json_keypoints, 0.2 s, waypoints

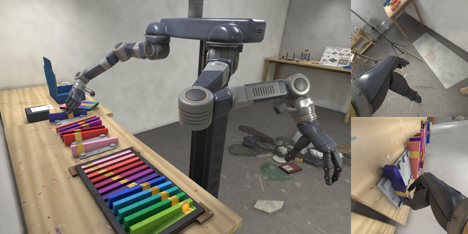R 464 -540 898, 72 0 -69, 0 100 -1, 8, tips 15 31 124, 15 63 125, 7 44 74, -10 40 66, -21 39 59. L 90 569 1000, 4 -4 -100, -4 -100 4, 96, tips 15 12 123, 21 -106 124, 4 -106 125, -13 -107 122, -28 -104 102. Base. Camera 730 743 1371, -59 -71 -38, -78 62 3
{"right": {"points": [377.0, -540.0, 980.3, 464.1, -553.9, 897.7, 463.9, -526.4, 897.5], "thumb": [14.6, 30.8, 124.1], "index": [15.2, 63.1, 125.3], "middle": [6.7, 43.6, 73.9], "ring": [-10.0, 40.0, 65.9], "little": [-21.0, 39.1, 59.4]}, "left": {"points": [86.0, 574.1, 1119.7, 88.3, 511.0, 1002.3, 92.5, 626.8, 997.5], "thumb": [15.0, 12.0, 123.1], "index": [21.1, -105.7, 124.2], "middle": [4.0, -106.2, 125.3], "ring": [-12.6, -106.9, 121.6], "little": [-28.2, -104.4, 102.2]}, "base": [0.0, 0.0, 0.000]}

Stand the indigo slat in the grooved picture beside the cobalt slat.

{"right": {"points": [377.1, -540.6, 977.5, 464.1, -554.6, 894.9, 464.0, -527.2, 894.7], "thumb": [14.7, 31.0, 124.2], "index": [14.5, 62.8, 125.2], "middle": [6.6, 43.6, 73.5], "ring": [-10.1, 40.0, 65.6], "little": [-21.0, 38.7, 59.3]}, "left": {"points": [86.0, 574.3, 1119.6, 88.3, 511.2, 1002.3, 92.5, 627.0, 997.4]}}
